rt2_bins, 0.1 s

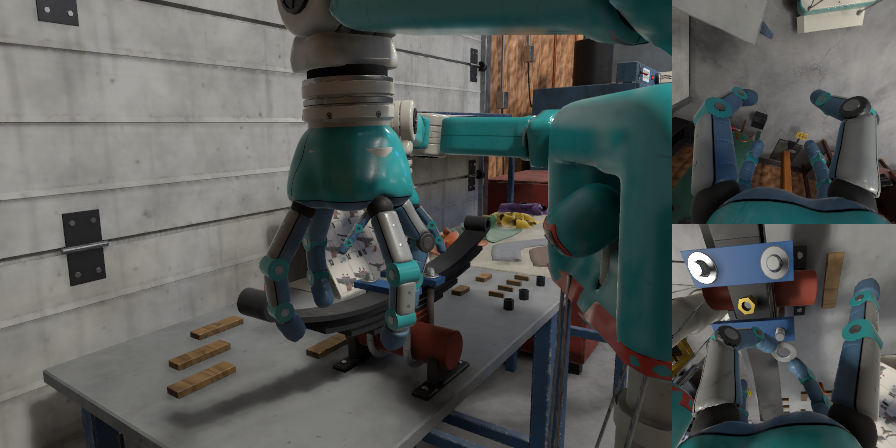R 376 -142 184, 0 1 -100, 21 -98 -1, 22, tips 0 -18 111, 87 0 116, 0 17 111, -79 0 120. L 375 367 260, -1 -1 -100, -78 -63 1, 77, tips 0 45 123, 45 0 123, 0 -45 123, -45 0 123. Base. Camera 327 708 381, 17 -97 -17, -99 -17 -3

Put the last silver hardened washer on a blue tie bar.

0 127 128 128 128 128 129 241 128 128 128 128 128 128 128 128 128 128 128 128 128 128 128 128 128 128 100 128 128 128 128 128 128 128 128 128 128 128 128 128 128 128
